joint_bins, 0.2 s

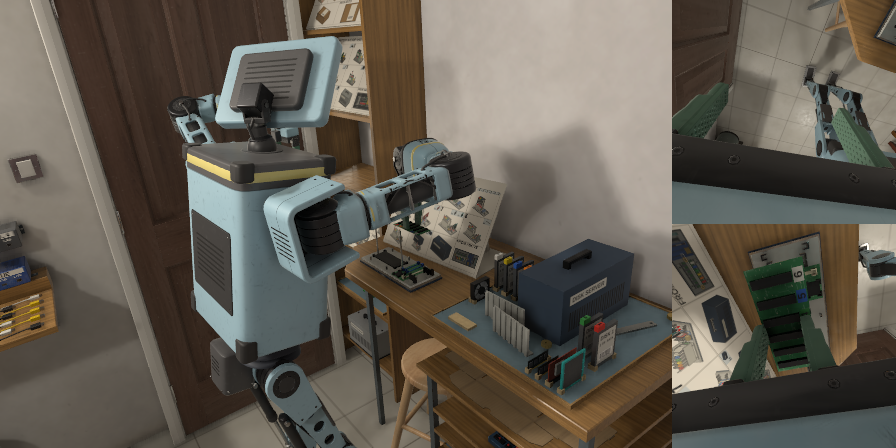R joints 107 16 -98 89 -83 84 -14, 463 -33 185, -1 0 -100, -100 8 1, 35. L joints 14 118 11 119 121 -88 31, 312 410 348, 0 0 -100, 0 -100 0, 110. Torso joints 506. Base. Camera -476 -1079 791, 50 78 -39, 81 -57 -12

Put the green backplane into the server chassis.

127 100 131 93 131 132 122 59 129 128 128 128 128 128 128 255 128 128 128 128
